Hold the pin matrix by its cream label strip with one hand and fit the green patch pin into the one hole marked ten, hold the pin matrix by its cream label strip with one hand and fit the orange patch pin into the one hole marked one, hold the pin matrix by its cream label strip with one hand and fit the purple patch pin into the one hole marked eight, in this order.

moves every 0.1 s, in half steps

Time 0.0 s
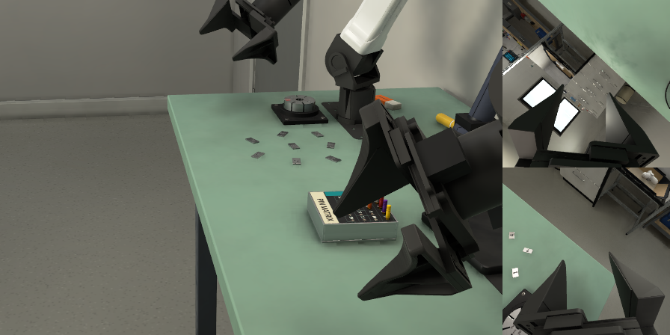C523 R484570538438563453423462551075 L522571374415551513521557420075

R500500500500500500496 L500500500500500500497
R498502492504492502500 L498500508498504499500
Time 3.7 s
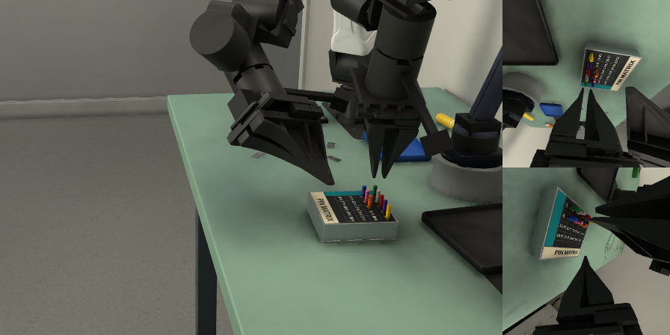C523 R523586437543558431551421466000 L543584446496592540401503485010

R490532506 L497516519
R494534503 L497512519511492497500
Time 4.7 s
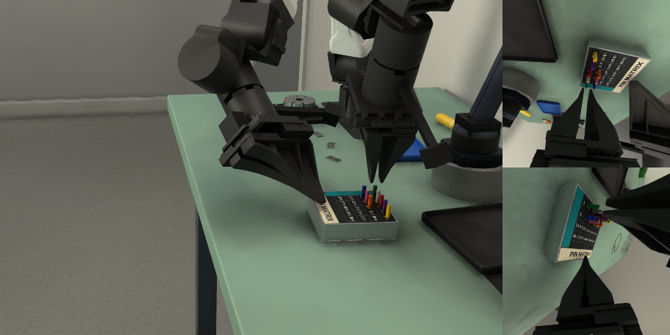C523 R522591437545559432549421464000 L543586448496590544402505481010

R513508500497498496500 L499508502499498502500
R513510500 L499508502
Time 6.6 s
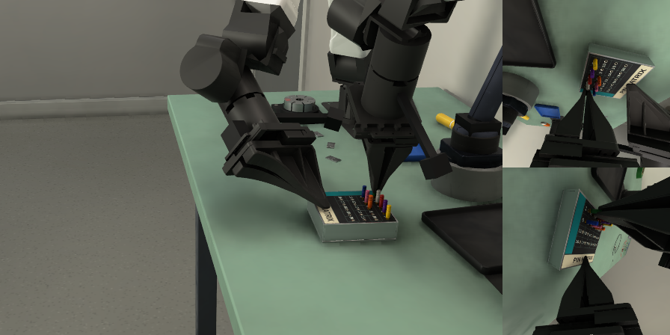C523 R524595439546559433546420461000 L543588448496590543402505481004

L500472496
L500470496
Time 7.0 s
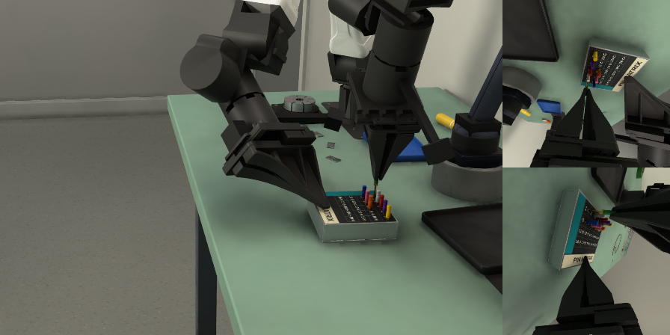C523 R524595439546559433546420461000 L542584448495590544402504481004

L503458490500500500500
L506456480499502497500
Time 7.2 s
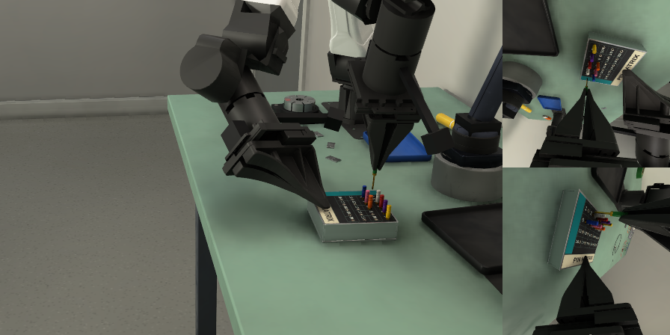C523 R524595439546559433546420461000 L542580448494589545402504481004

L509462462
L512474448496504495500
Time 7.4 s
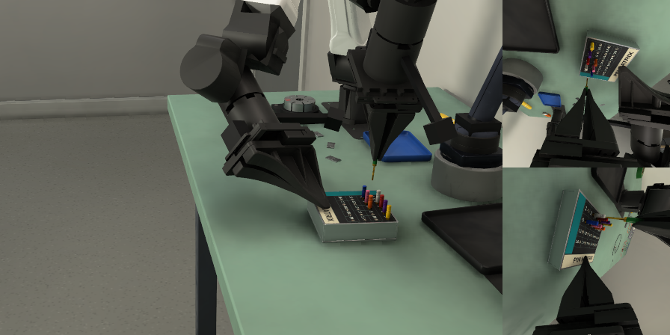C523 R524595439546559433546420461000 L541577446494589545402503480004

L512490436
L510502435
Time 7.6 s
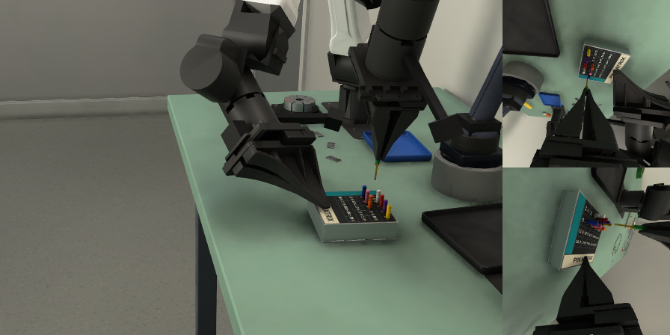C523 R524595439546559433546420461000 L541576443494589545402503479004

L504514446497506496500
L499522459501508498500
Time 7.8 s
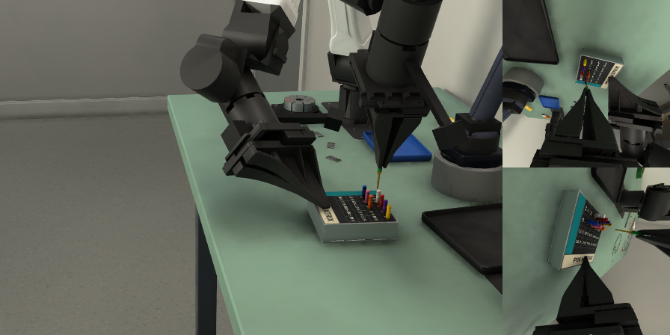C523 R524595439546559433546420461000 L541577438494590544402504479004

L498526474
L499526486
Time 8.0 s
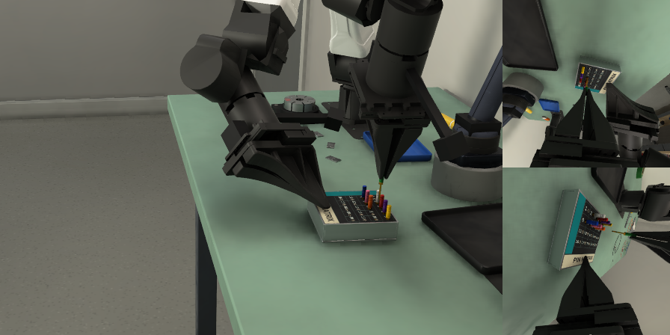C523 R524595439546559433546420461000 L541579434496590543402505479004

L499522497
L495516504
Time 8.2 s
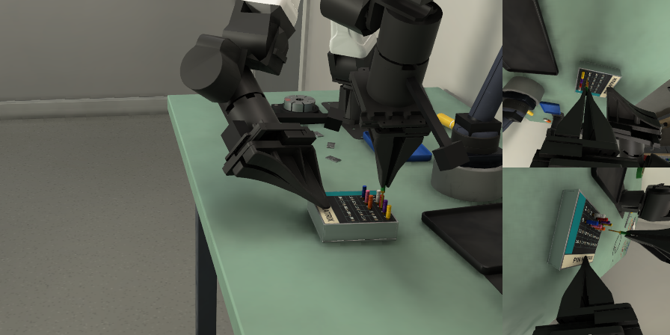C523 R524595439546559433546420461000 L542581433496590543402506480004

L494512508503504504500
L494508508
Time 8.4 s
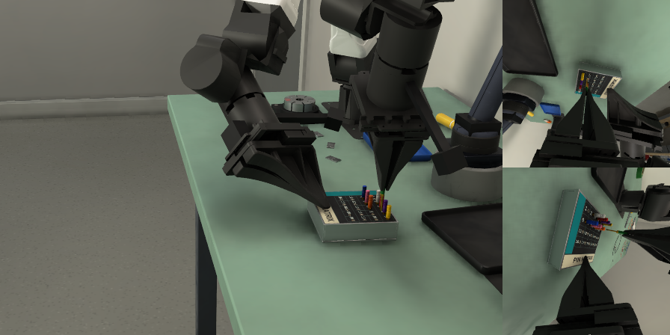C523 R524595439546559433546420461000 L542582434496590543402505481004

hold
L495504504
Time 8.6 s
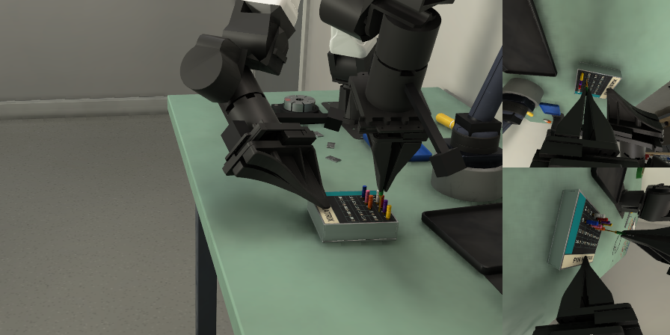C523 R524595439546559433546420461000 L542582434496590543402505481004

L495504504
hold
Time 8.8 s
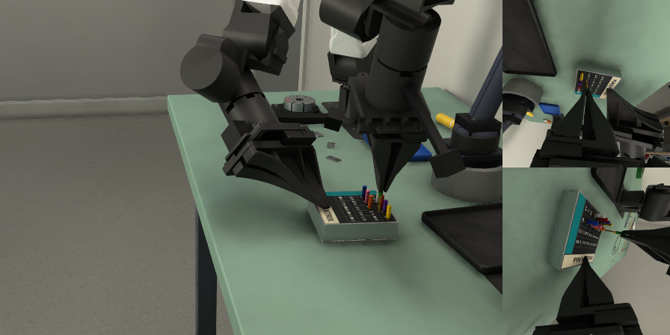C523 R524595439546559433546420461000 L541583434496590543402505481004

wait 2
L498500499500500500500
L500500496
L497504496
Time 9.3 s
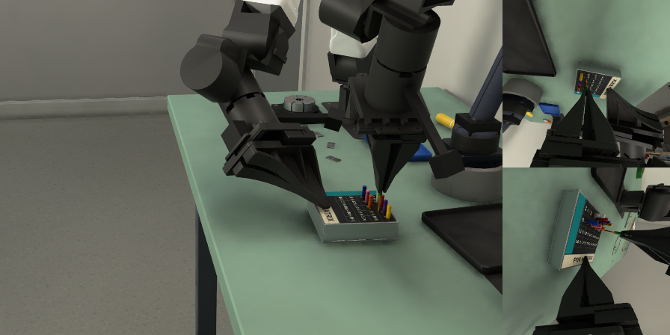C523 R524595439546559433546420461000 L541583434496590544402505481004

L496506498500502500500
L496508498
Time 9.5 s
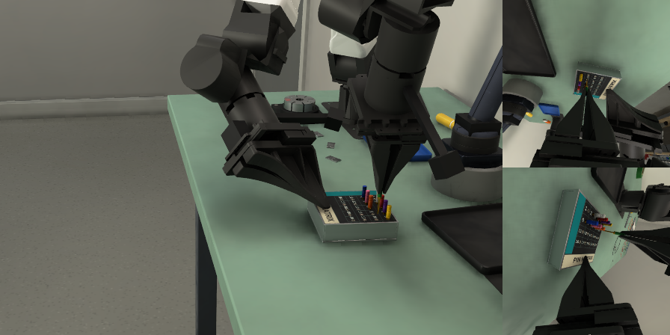C523 R524595439546559433546420461000 L541583434496590543402505481004

hold
hold
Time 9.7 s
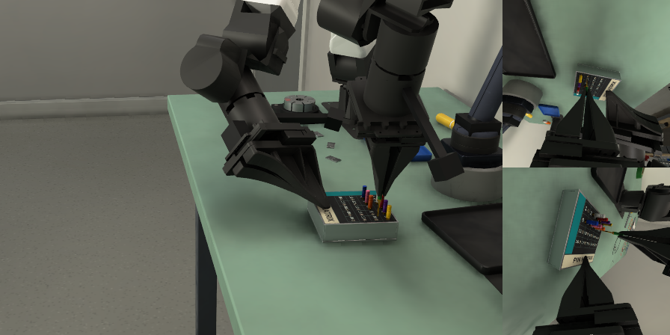C523 R524595439546559433546420461000 L541584433496590543402505481004

L498504504
hold
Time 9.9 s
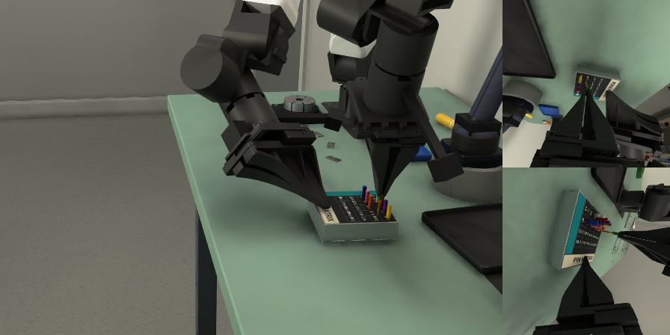C523 R524595439546559433546420461000 L541584433496590543402505481004

hold
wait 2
L496502503
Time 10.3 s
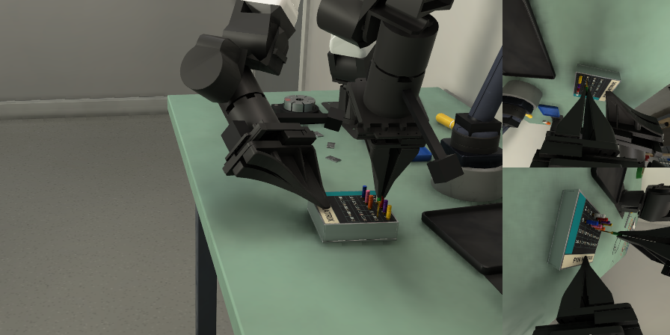C523 R524595439546559433546420461000 L541584433496590543402505481004

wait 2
L496504503
hold
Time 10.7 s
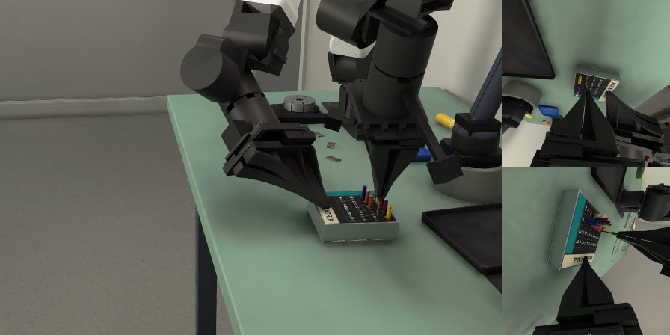C523 R524595439546559433546420461000 L541584433496590543402505481004

L496506503
hold
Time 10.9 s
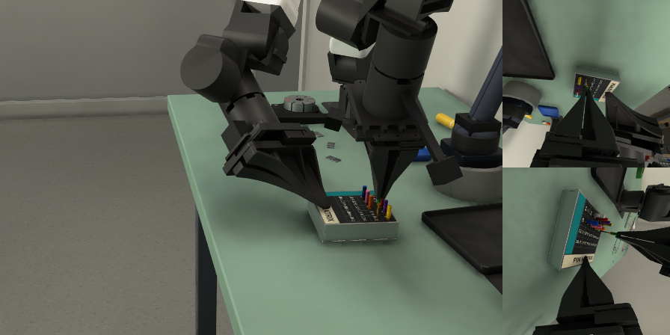C523 R524595439546559433546420461000 L541585433496590543402505481004

L498506504
hold
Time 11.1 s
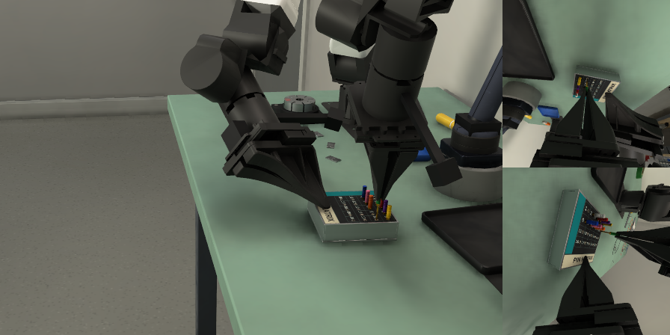C523 R524595439546559433546420461000 L541585433496590543402505481004

hold
hold
hold
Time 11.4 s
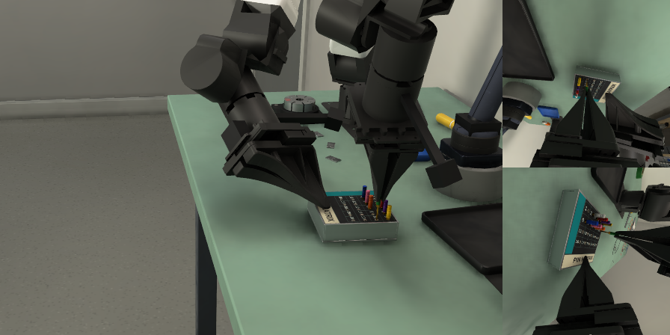C523 R524595439546559433546420461000 L541585433496590543402505481004

hold
L498508504
L500516504
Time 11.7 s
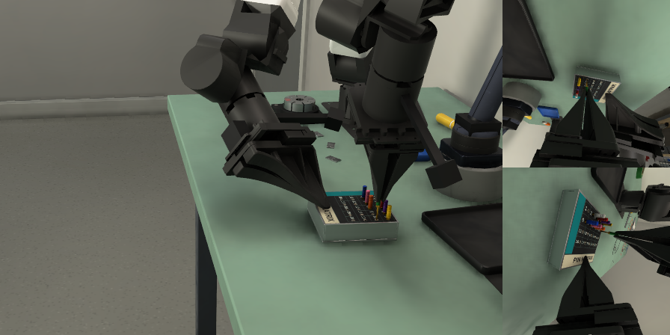C523 R524595439546559433546420461000 L541586433496590543402505481004

L500522504
L501524503
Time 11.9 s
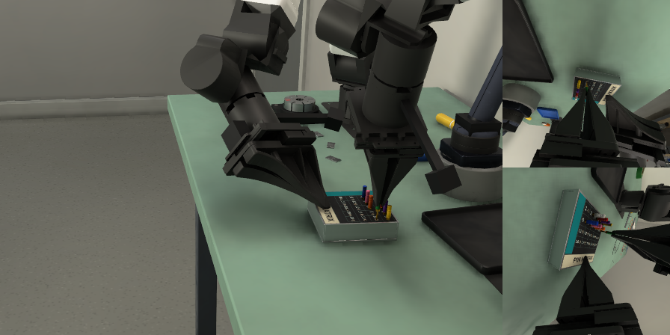C523 R524595439546559433546420461000 L541587433496590543402505481004

L503526499498502499500
L505524496496502498500
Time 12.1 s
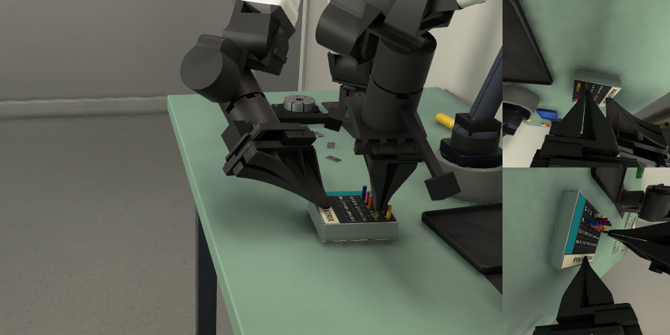C523 R524595439546559433546420461000 L541589433496590543402505482004

L506520494
L504514493
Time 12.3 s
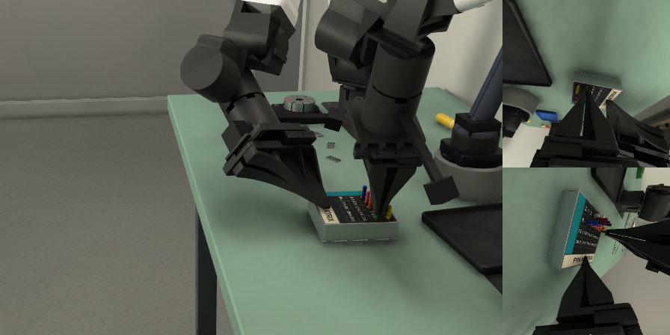C523 R524595439546559433546420461000 L541590433496590543402505482004

L501506498500502500500
L498502504502502501500
L497500505
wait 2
L497502505502502501510
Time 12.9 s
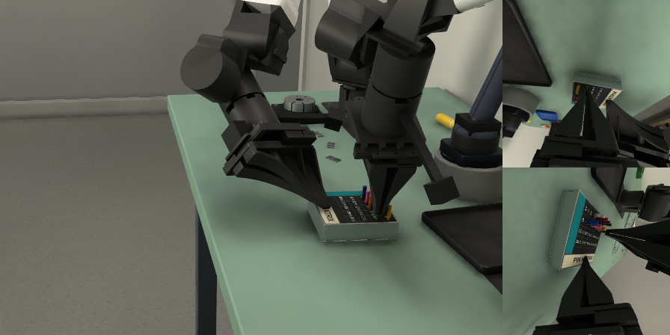C523 R524595439546559433546420461000 L541590433496590543402505482004

L498502504502502501506
hold
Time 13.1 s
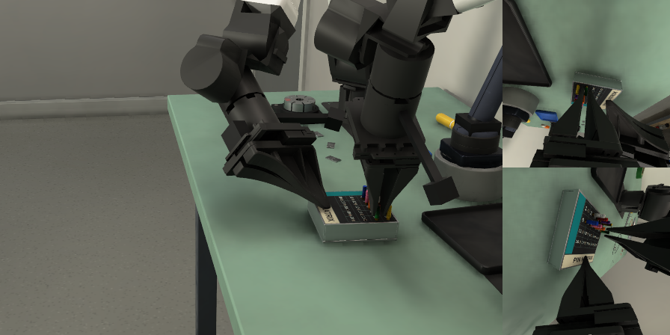C523 R524595439546559433546420461000 L541590433497590543402505482009

L498500504
L499496502
L500486500
L501476503500500500500
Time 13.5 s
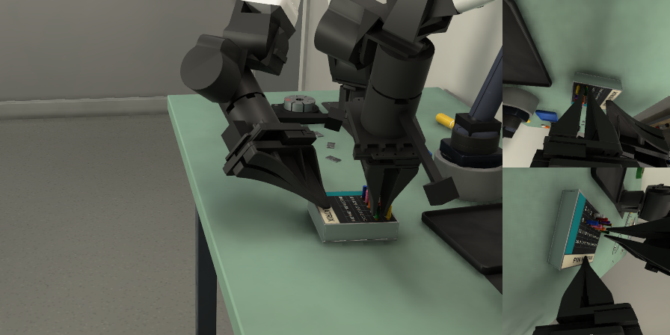C523 R524595439546559433546420461000 L541590433496590543402505481009

L501466507500498500500
L500468518
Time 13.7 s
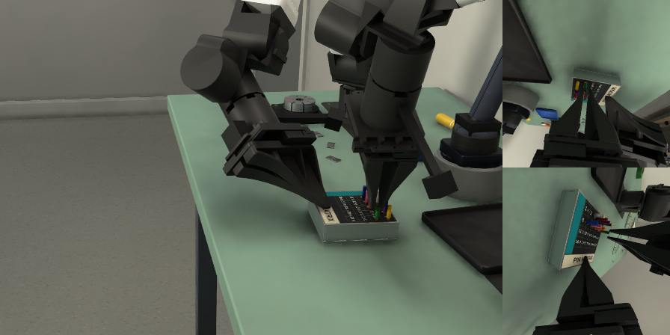C523 R524595439546559433546420461000 L540587434496590544402504482009

L496476532500496500500
L495490536500496500500
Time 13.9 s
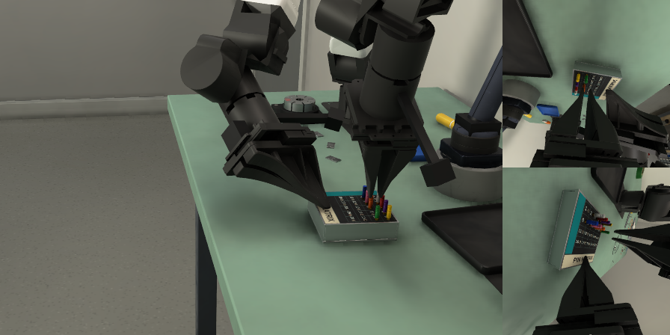C523 R524595439546559433546420461000 L540585436495589544402504483009

L497504528
L494510520
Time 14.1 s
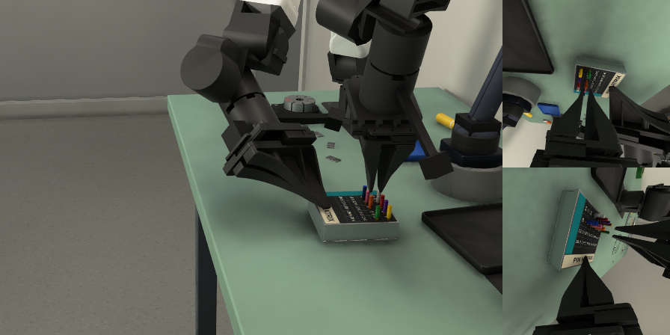C523 R524595439546559433546420461000 L540585439496590544402505483009

L492510511
L494510508
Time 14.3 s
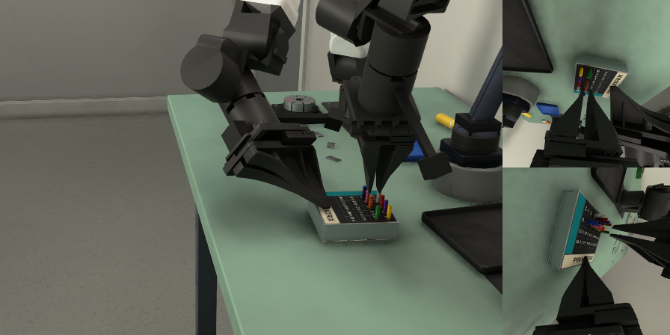C523 R524595439546559433546420461000 L540585440496590544402505482009

hold
hold
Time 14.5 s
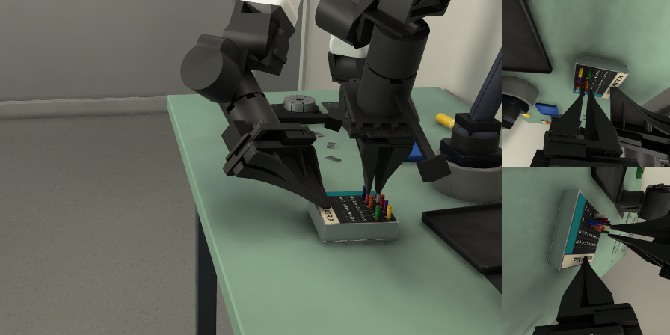C523 R524595439546559433546420461000 L540586440496590544402504482009

L496504503
hold
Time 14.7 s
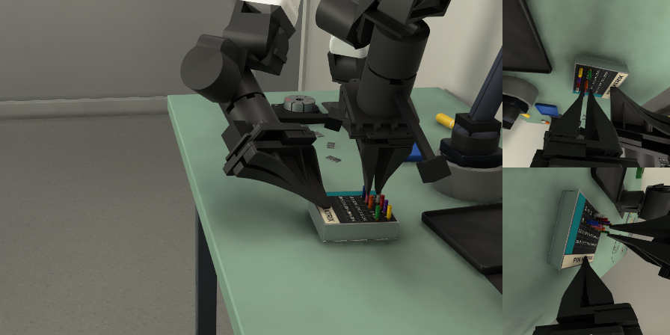C523 R524595439546559433546420461000 L540586440496590544402504481009

hold
hold
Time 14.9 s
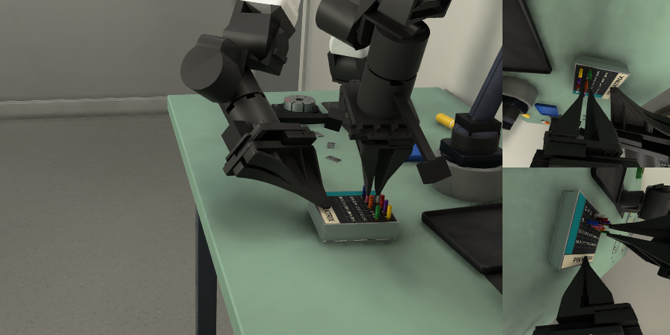C523 R524595439546559433546420461000 L540586440495590544402504481009

hold
L496504503
L496506503
L496510503
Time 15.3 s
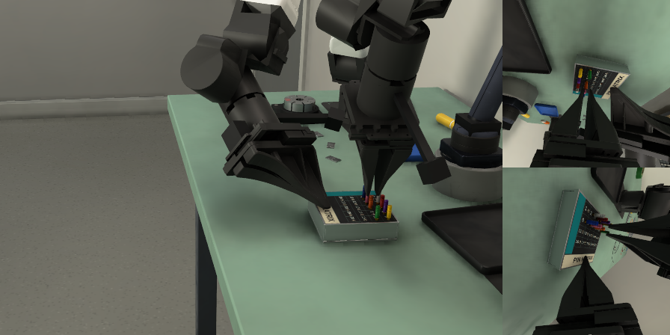C523 R524595439546559433546420461000 L540587440495590544402504481009

L496514503
L496516503
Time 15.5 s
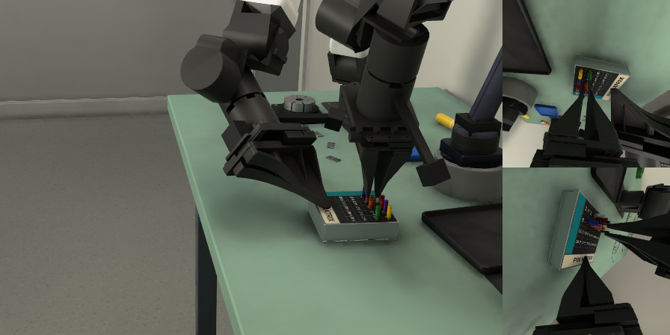C523 R524595439546559433546420461000 L540587440496590544402504481009

L496518503
L496514503
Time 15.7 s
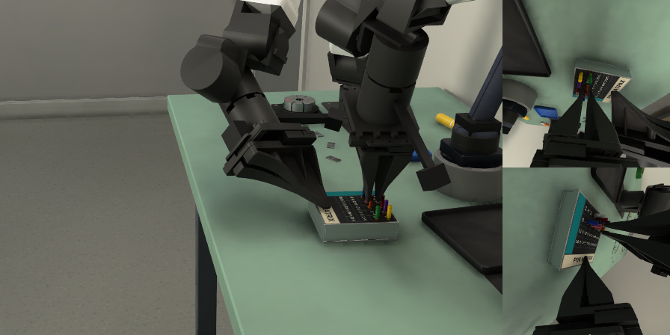C523 R524595439546559433546420461000 L540589440496590544402505481009

L494510503
L494506503
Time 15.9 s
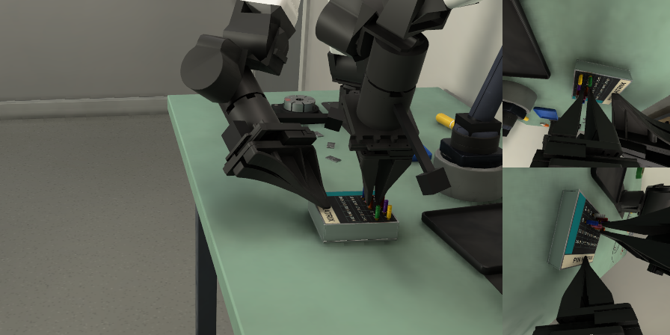C523 R524595439546559433546420461000 L541590440496590544402505481009

hold
hold
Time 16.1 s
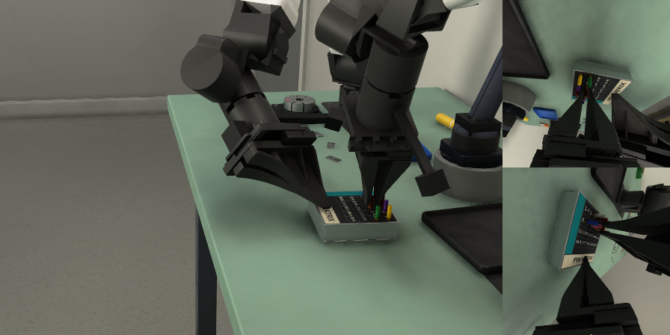C523 R524595439546559433546420461000 L540590440496590544402504481009

L496502503501498503491
hold
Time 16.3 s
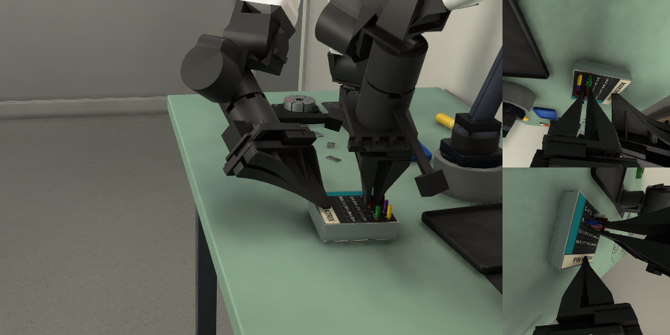C523 R524595439546559433546420461000 L540590440495590544402504481009

hold
hold
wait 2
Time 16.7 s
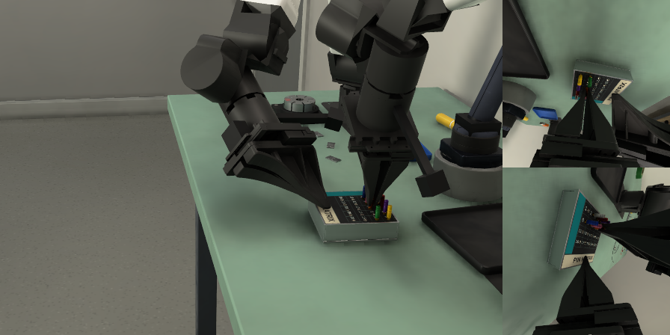C523 R524595439546559433546420462000 L540590440495590544402504481004

L498496499500500500500
L501490498
L501484498501502498500
L501478498
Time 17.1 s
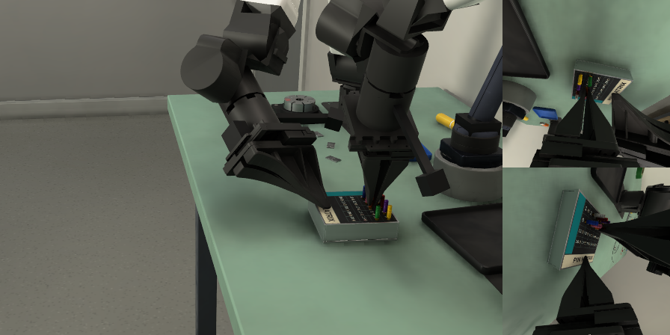C523 R524595439546558433546420462000 L540589440495590544402504481004

L504474497
L504470497
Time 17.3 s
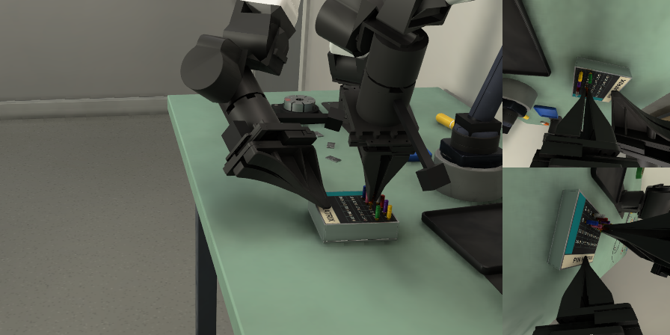C523 R524595439546558433546420462000 L540588440496589544402505481004

L503466499
L504462500500502500500
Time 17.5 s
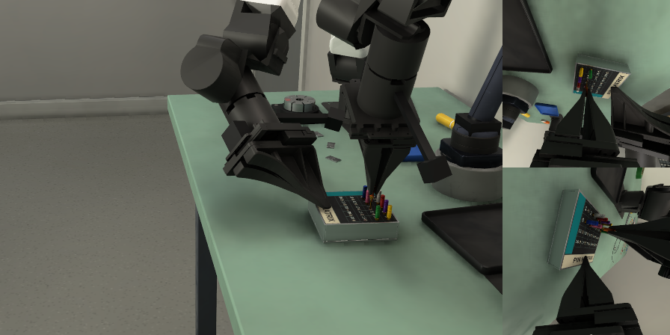C523 R524595439546558433546420462000 L540585440495589545402505481004

L507458508498500499500
L512460516496498498500
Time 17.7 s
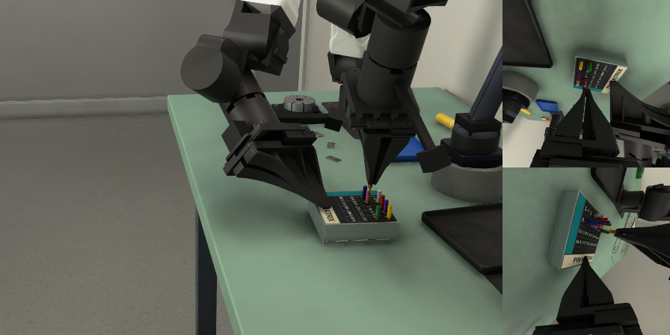C523 R524595439546558433546420462000 L540582441495589546402504482004

L515478526496496498500
L517498536
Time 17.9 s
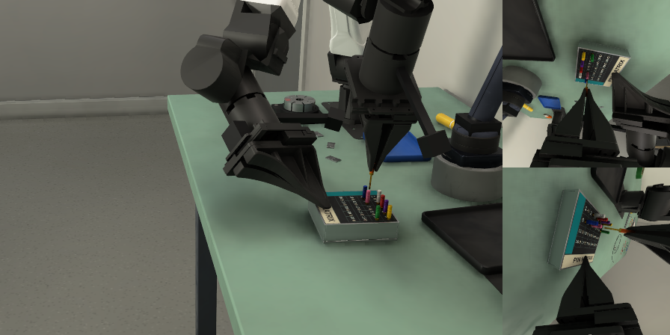C523 R524595439546558433546420462000 L540579444495589546402503483004

L514516530496494498500
L506520523
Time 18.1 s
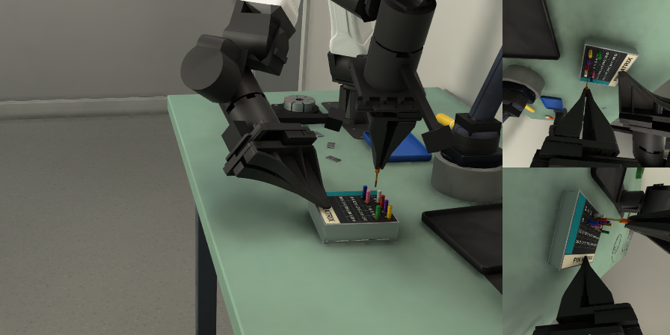C523 R524595439546558433546420462000 L543580446497590544402505483004

L496518516
L493516510
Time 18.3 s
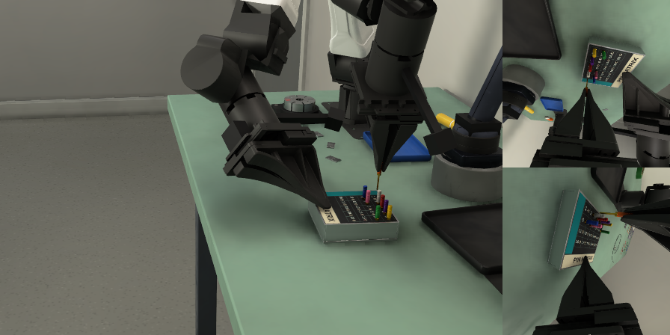C523 R524595439546558433546420462000 L543581447497590544402505482004

L492512507
L493510505
